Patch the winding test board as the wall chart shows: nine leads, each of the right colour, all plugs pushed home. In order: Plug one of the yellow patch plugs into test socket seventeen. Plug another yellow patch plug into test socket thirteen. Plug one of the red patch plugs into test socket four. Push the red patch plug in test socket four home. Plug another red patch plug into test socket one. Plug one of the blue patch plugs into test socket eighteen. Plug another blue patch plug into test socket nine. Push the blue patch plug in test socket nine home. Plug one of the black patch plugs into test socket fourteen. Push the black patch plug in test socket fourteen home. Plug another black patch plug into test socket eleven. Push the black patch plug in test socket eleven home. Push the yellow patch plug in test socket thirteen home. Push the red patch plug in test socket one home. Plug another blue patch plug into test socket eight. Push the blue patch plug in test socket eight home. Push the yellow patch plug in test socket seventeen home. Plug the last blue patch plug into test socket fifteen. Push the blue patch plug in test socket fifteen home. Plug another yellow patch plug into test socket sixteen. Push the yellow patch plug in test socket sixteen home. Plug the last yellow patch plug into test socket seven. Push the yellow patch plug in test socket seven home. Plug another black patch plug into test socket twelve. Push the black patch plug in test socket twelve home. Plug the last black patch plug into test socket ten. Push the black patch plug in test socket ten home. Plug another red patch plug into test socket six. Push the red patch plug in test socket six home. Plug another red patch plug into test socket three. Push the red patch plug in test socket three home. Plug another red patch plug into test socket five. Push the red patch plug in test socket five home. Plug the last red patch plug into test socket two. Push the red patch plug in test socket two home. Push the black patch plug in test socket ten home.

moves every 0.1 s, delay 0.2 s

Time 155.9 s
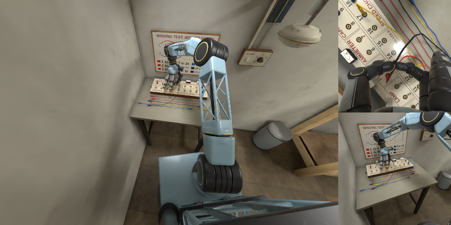C554 R518667454522593472425497434003t500486658i530606671m500512661r470625657e547560374

hold
R503502496497498497500
R506505493494497495500
R508508492492496493500
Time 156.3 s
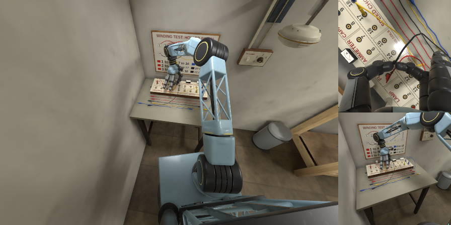C554 R519667453523593471426497433003t500486658i530606671m500512661r470625657e546560375

R509508492492495492500
R505513493495496494500
R502516497498499497500
R502514499499500499500
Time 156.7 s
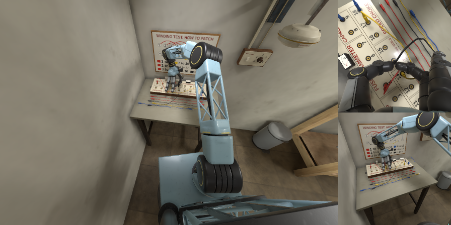C554 R522672449534586463430497429003t500486658i530606671m500512661r470625657e542566377

R501512500
R500508500
R500505500
R499503500
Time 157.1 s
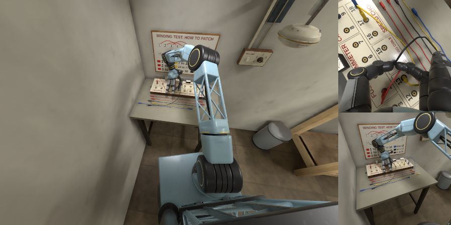C554 R523677449535586463430497429003t500486658i530606671m500512661r470625657e542569378

hold
hold
hold
R500505500
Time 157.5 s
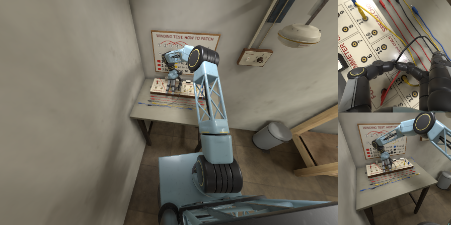C554 R522677449535586463430497429003t500486658i530606671m500512661r470625657e541569379

R500508500
R500510500
R500511499
R500513499
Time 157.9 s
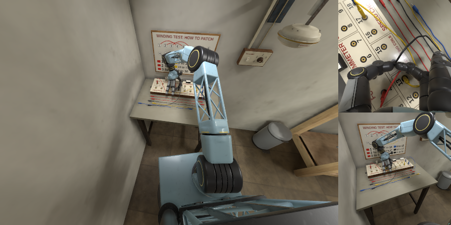C554 R522678450535586463430497429003t500486658i530606671m500512660r470625657e541570379

R500514500
hold
R500507499
hold
